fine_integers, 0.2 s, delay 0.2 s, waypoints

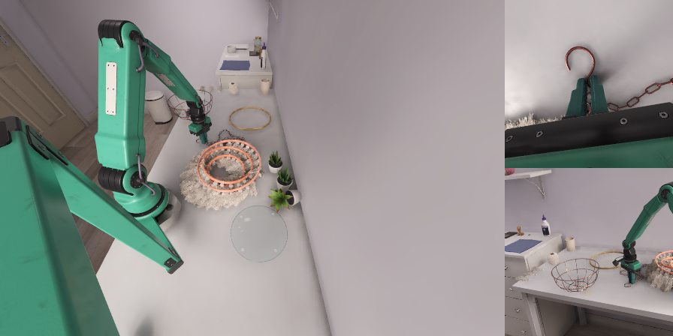R 369 219 12, 0 0 -100, 97 26 0, 8. Camera 36 -465 585, 48 47 -74, 70 -72 0
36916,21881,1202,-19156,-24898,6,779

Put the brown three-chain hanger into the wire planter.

36844,21808,3602,-19038,-24983,-66,0
